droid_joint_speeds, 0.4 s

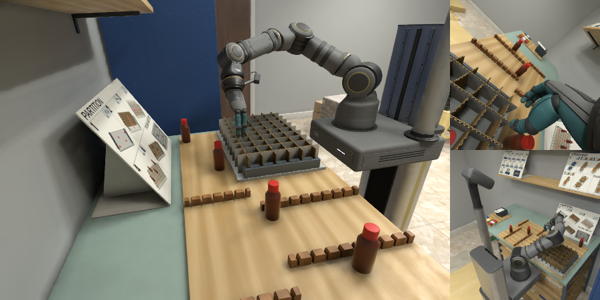R joints 49 58 79 89 -26 59 -59, 507 106 136, -1 -1 -100, 15 99 -1, 36, tips 13 15 104, 17 63 105, 3 64 105. Torso joints 583. Base. Camera 662 751 402, -15 -89 -44, -98 19 -5

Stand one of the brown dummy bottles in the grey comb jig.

[-0.27, 0.22, -0.14, -0.56, -0.11, 0.10, -0.01, 0.56, 0.000, 0.000, 0.000, 0.000, 0.000, 0.000, 0.000, 0.000, 0.000, 0.000, 0.000, 0.000, 0.000]
